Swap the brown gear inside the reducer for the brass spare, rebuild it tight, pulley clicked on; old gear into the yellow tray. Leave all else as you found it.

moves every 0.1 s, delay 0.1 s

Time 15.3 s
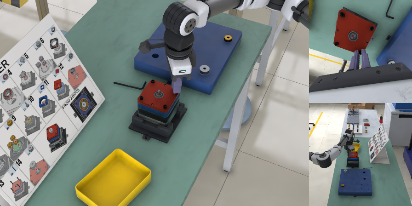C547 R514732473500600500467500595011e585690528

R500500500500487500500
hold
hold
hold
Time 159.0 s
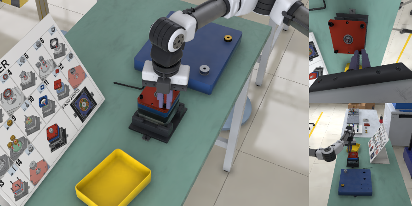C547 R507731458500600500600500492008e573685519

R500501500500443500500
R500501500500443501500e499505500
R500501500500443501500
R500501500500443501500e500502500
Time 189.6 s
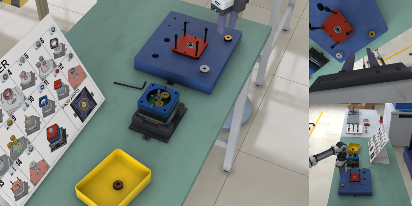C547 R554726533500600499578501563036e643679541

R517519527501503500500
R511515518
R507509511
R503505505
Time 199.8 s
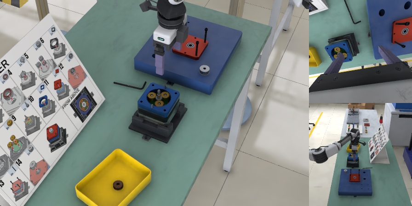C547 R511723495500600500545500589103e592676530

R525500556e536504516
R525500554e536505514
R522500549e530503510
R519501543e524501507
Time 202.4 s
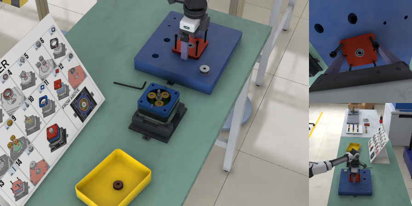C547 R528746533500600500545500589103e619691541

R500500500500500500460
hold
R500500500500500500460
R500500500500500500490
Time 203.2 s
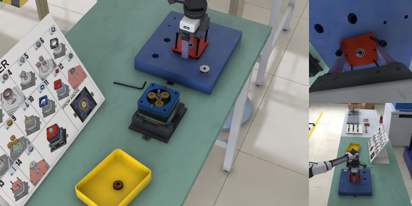C547 R528746533500600500545500589090e619691541

hold
hold
R500497500
R500494500
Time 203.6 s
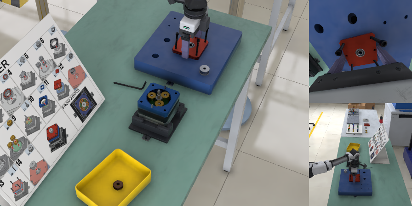C547 R528746533500600500545500589090e619691541

R500487500e499489499
R500481500
R500473500
R500468500
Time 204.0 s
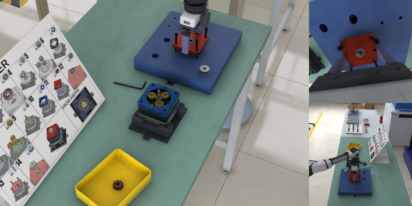C547 R528739533500600500545500589090e619686541

R500464499
R499463497e497479496
R497462491
R494462483
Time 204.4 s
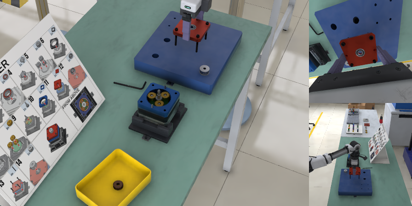C547 R528724532500600500545500589090e617679540

R489466471
R485473461e479483491
R482482451e474484489
R480490445e471489488
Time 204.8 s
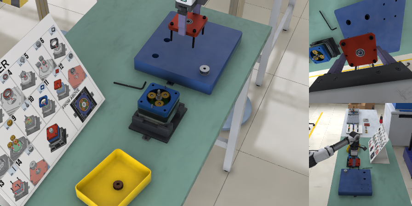C547 R522713517500600500545500589090e609672536

R479496441e466494486
R478499441e465495484
R479499442e465494482
R479499444e465495480
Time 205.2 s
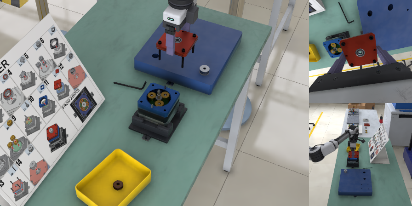C547 R514712496500600500545499589090e598670532

R481499449e468496480
R484499456e471497480
R488499465e478497483
R491499472e483498486
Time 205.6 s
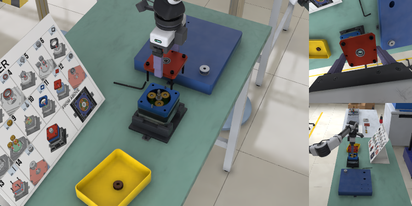C547 R506712474500600500545499589090e582668522

R493499481e488498490
R495499489e493499494
R498499495e498499498
hold
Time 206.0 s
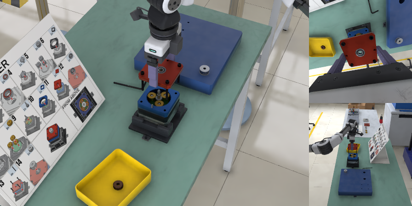C547 R504712468500600500545500589090e579668519

hold
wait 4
R498503501
R496508502
R497512502
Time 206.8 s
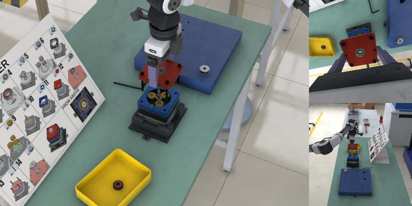C547 R504713468500600500545500589090e579668519

R499514501
R500514500
R500515500
R500515500e501504502
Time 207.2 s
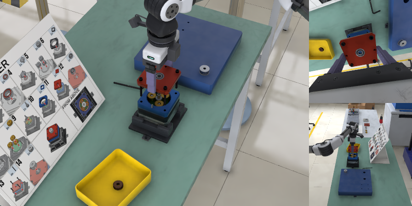C547 R503719469500600500545500589090e578671519

R500515500
R501515500
R500515500
R500515500
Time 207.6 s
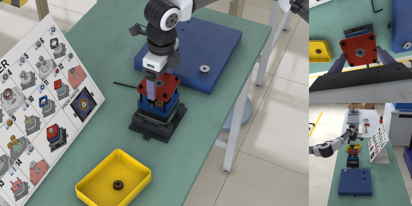C547 R503726469500600500545500589090e578675521

R500514500
R500512500
R500510500
R500508500e501501501
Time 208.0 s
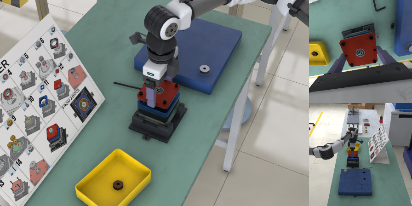C547 R503732469500600500545500589090e578678521

R501507500
R500504500
R500502500
hold
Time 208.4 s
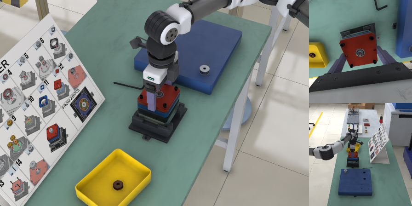C547 R503735469500600500545500589090e578679521

hold
R500501500500500500514
hold
hold
hold
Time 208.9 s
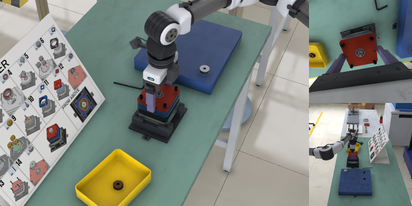C547 R503735469500600500545500589104e578679521

hold
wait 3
R500496500
R500490500
R500481500
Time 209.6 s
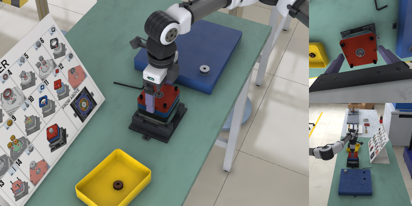C547 R503733469500600500545500589104e578678521

R500475500500499500460
R500475501500497500460e501487497
R499480503500495500460e502489498
R498488507500489500500e502495500
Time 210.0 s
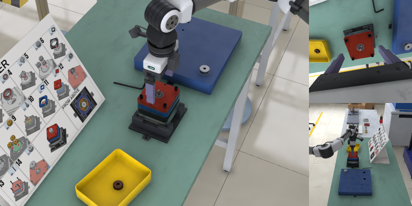C547 R503725469500600500543500590101e578675521

R497495510500483500460e500502501
R495499513500477500460e500505502
R494501516500473500460e501506503
R494501516500472500460e500506502
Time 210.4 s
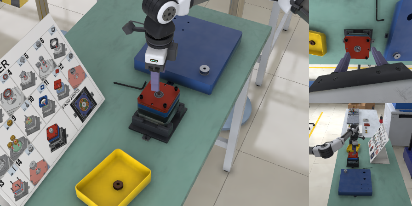C547 R501722474500600500512500599052e579675521

R494501515500474500464e501506502
R495501512500478500500e501505502
R497502510500482500500
R498508507500487500500
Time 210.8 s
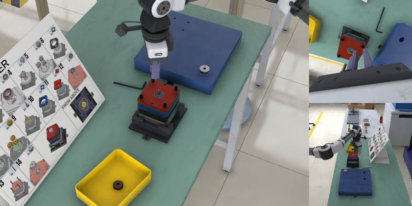C547 R499723479500600500483501598016e579677522

R498514505500492501500
R499516502500496501500
R500514501
R500510500
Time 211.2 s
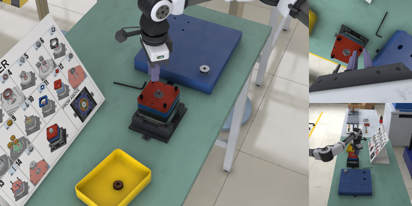C547 R499729481500600500472500596016e579681523

R500507500500500500483
hold
hold
hold
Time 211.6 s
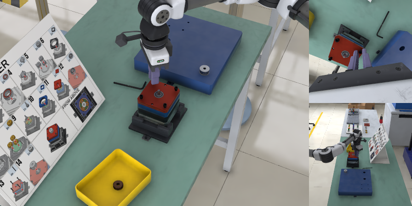C547 R499731481500600500472500596009e579682523

hold
hold
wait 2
R500500500500523499500e499494498
R500500500500545499500
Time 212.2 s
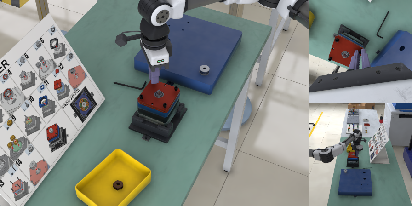C547 R499731481500600500474500597008e579682523

R500500500500555500500e501491499
R499499500500556500500
R499499501500557499500e500492498
R500499501500556499500e501490498
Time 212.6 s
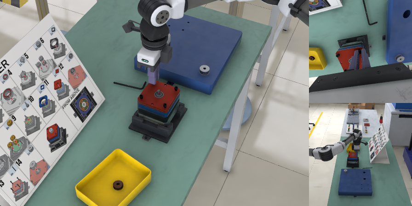C547 R499731481500600500558500581008e579679523

R500499501500556500500
R500499502500556500500e502490499
R500499502500557499500
R500499502500557499500e502489498
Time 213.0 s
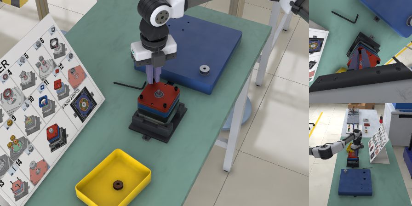C547 R499731480500600499599500514008e580675522

R501499502501557499500
R501499502501556499500e500488496
R502499502500556499500
R502499502500556499500e502488497
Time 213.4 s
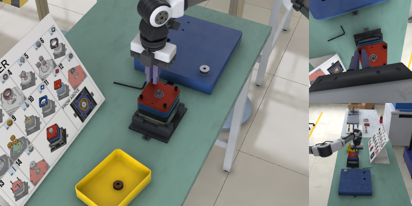C547 R498731481499600500585501447008e580672521

R502499502500557498500e502486496
R503499501500557498500e500495498
R503499501499556498500
R503499501499556499500
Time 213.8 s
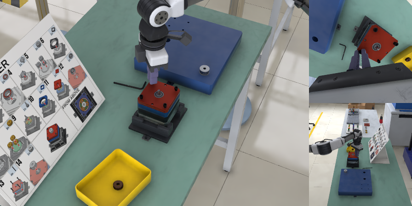C547 R498731481499600500510500401008e581668520

R503499500499556499500
R503499500500556498500e500503501
R503499500499556498500
R503499499499556499500
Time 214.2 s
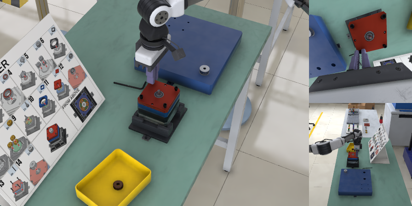C547 R498731481499600500435500424008e581668520

R503499499499556499500e500503501
R502499499499556499500
R502499499499556499500
R502499498499557499500e500499500
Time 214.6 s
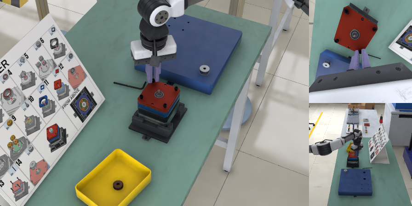C547 R499731481500600500401500484008e581669521

R501499498499557499500
R501499498499554499510
R500499499499541500509
R500499499500526500500
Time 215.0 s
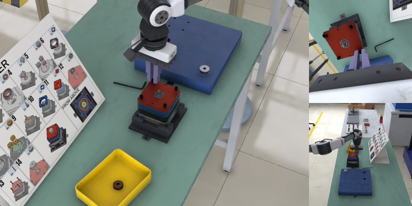C547 R499731481500600500418500558008e581668520

R500499499500513500500
hold
hold
hold
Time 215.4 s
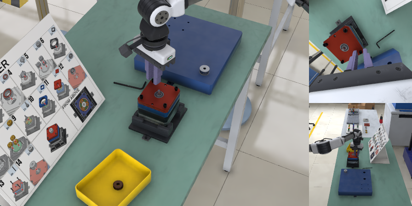C547 R499731481500600500429500571017e581667520

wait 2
R500500500500478500500e500503501
R500500500500455500500
R500500500500444500500e500511504
R500500500500443500500
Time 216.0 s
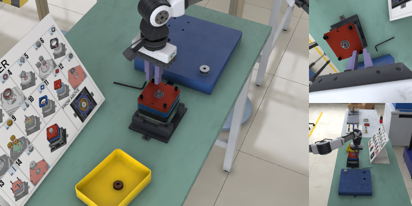C547 R499731481500600500411500546017e581668520

R500500500500443500500e499510503
R500500500500444500500
R500500500500444501500e499508502
R500500500501443501500
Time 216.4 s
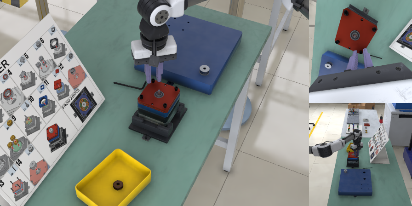C547 R499731481500600500409500458017e580674522

R500500501501443500500e499507501
R500500500500443500500
R500501500500443500500e500508502
R500501500500444500500
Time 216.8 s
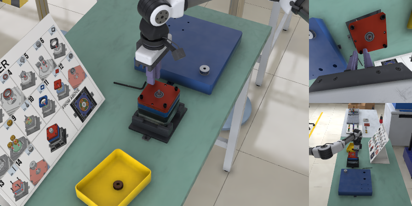C547 R499730481500600500459500409017e580677522

R500500500501444501500e499507501
R500500500500443501500
R500500500500443500500e498506500
R500500500501443500500
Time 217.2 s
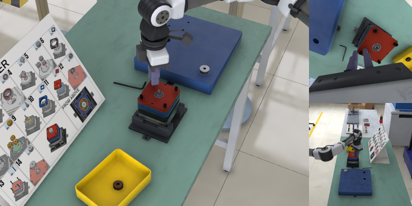C547 R499731481500600499547500412017e579681523

R500500500501443500500e499504500
R500500500500444500500
R500500500500444501500e499503500
R500500500500443501500
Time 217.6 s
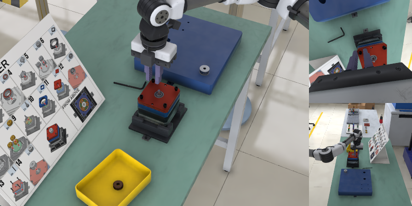C547 R499731481500600500593500463017e579683523

R500500500500443500500
R500500500500443500500e499505500
R500501500500443501500
R500500500501444501500e500501500
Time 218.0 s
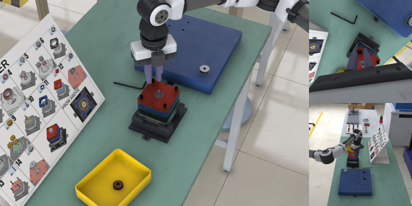C547 R499731481500600500586500551017e578685523

R500500500501444501500
R500500500500443500500e498503499
R500500500500443500500
R500500500500446500483e500502500
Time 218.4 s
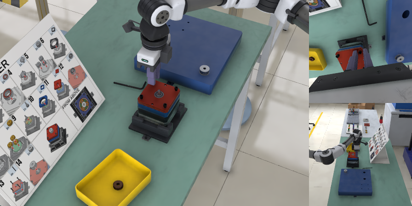C547 R499731481500600500522500598017e578687523

R500500500500458501500
R500500500500477500500
R500500500500509500500
R500500500500539500500e500497500
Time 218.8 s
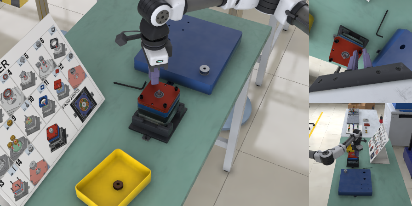C547 R499731481500600500474500597009e578688523

R500500500500554500500
R500500501500557499500e501494500
R500500501500557499500
R500500501500558500500e501494500
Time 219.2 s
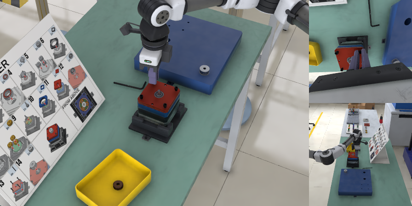C547 R499731481500600500538500593008e578687523

R500500501500558500500
R500500502500557499500e501494500
R500500502500557499500
R501500502501557499500e500493499
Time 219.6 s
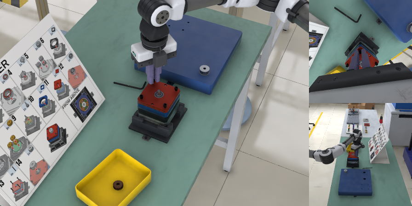C547 R499731480500600499593501536008e579685523

R501500502500557499500
R501500502500557499500e502493500
R502500502500558499500
R502500502500558498500e501492499
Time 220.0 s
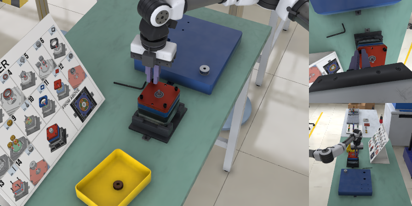C547 R498731480499600499590500457008e579683523

R502500502500557498500
R502500502500557498500e501491499
R503500501500557499500
R503500501500557499500e503491500
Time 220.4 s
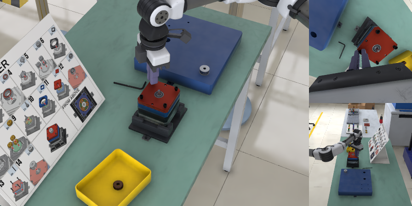C547 R498731481499600500530500404008e579680523

R503500501500557498500
R503500500499557498500e501491498
R503500500499557498500
R503500500499557499500e501489498
